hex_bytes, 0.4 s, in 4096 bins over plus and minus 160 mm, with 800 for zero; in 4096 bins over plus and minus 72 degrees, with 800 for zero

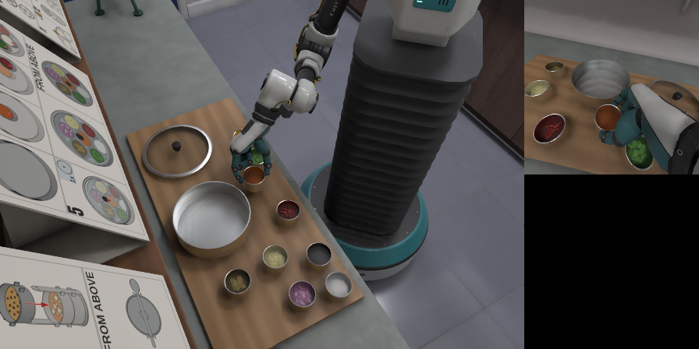R -40 812 598, 16 88 -45, -94 0 -33, 34, tips 15 12 124, 15 79 125, 6 44 68, -10 40 60, -21 40 55. Base. Camera 886, -2 80 59, 100 2 0

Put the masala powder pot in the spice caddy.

9C5AAA7618C07F669DCC78008008008008008008028017D780180B7F07FB80D7E5800800800
